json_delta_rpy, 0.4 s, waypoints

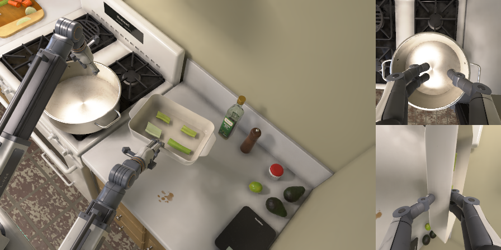R 671 12 220, 82 17 -55, 51 20 84, 9, tips 0 -15 146, 12 11 147, -12 11 148. L 694 425 294, 24 5 -97, -1 -100 -6, 34, tips 0 26 146, 12 -25 147, -12 -25 147. Camera 255 -334 1272, 46 27 -84, 68 -72 14

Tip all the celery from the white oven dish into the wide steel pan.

{"right": {"position": {"x": -1.9, "y": 41.9, "z": 9.2}, "rotation": {"roll": 0.6, "pitch": -3.5, "yaw": 17.4}, "grip": 0.00, "thumb": {"thumb_x": 0.0, "thumb_y": 25.6, "thumb_z": -12.3}, "index": {"index_x": 0.0, "index_y": -17.3, "index_z": -8.1}, "middle": {"middle_x": 0.0, "middle_y": -18.0, "middle_z": -9.6}}, "left": {"position": {"x": -0.9, "y": 0.0, "z": 0.5}, "thumb": {"thumb_x": 0.0, "thumb_y": 0.1, "thumb_z": 0.2}, "index": {"index_x": 0.0, "index_y": -0.4, "index_z": 0.1}, "middle": {"middle_x": 0.0, "middle_y": -0.4, "middle_z": 0.1}}}
